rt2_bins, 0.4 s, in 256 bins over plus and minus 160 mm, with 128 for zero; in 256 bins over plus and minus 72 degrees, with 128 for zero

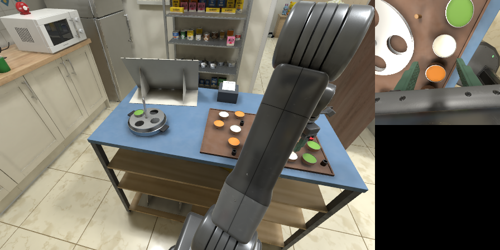R 520 -179 95, 0 1 -100, -83 -56 -1, 66. Base. Camera -90 30 616, 70 28 -66, 37 -93 0

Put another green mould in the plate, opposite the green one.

0 130 67 105 128 128 128 102 128 128 128
